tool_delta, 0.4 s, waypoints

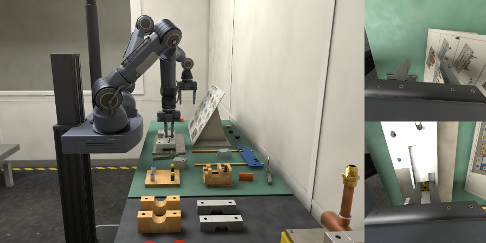R -65 400 1358, 0 100 0, 100 0 4, 17. L 29 288 1665, 1 100 0, 100 -1 3, 68. Base. Camera 449, 0 24 97, 100 0 0

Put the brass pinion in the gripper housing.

R500500507500500500515 L500500500 B500500500
